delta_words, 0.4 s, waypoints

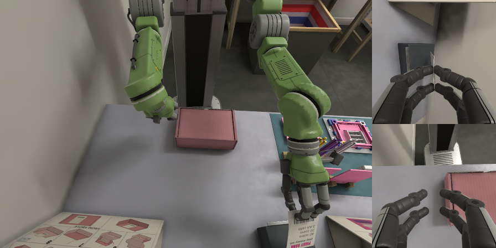R -85 519 388, 3 90 44, 100 0 -7, 20, tips 19 -19 146, 18 18 146, -18 18 147, -18 -18 147. L 271 474 59, 10 67 -74, 6 -74 -67, 0, tips 18 5 146, 18 -7 145, -18 -4 145, -18 8 145. Base. Camera 661, -1 84 55, 100 1 0

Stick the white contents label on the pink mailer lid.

R left 1 down 1 open 1t500500501i500500500m500500500r500500500 L left 74 down 1 away 133 cw 4 tipright 1t500492497i500509496m500508496r500490496
